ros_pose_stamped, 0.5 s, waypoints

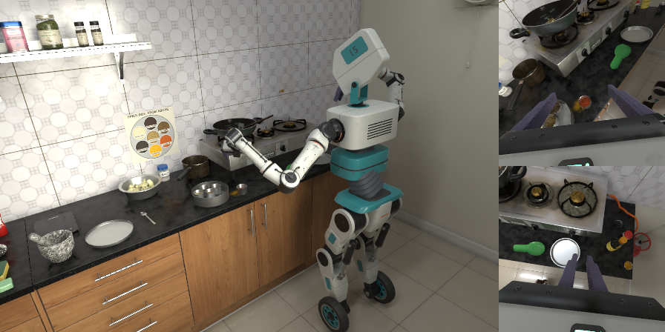R 416 -211 399, 42 4 -91, 9 -100 0, 23. L 336 526 231, 60 -42 -68, -63 -77 -8, 128. Base. Camera -1028 1255 849, 80 -45 -40, -52 -85 -6
right_pose: {position: {x: 0.4161, y: -0.2106, z: 0.3994}, orientation: {x: -0.975, y: -0.046, z: -0.217, w: 0.010}}
right_gripper: {position: 0.0229}
left_pose: {position: {x: 0.3359, y: 0.5262, z: 0.2306}, orientation: {x: 0.858, y: -0.320, z: 0.388, w: 0.100}}
left_gripper: {position: 0.1280}
base: {forward: 0.0000, left: 0.0000, turn_left: 0.000}

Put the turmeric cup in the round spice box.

right_pose: {position: {x: 0.4165, y: -0.2098, z: 0.3994}, orientation: {x: -0.975, y: -0.046, z: -0.216, w: 0.009}}
left_pose: {position: {x: 0.3349, y: 0.5266, z: 0.2306}, orientation: {x: 0.858, y: -0.320, z: 0.389, w: 0.099}}
base: {forward: 0.0000, left: 0.0000, turn_left: -0.187}
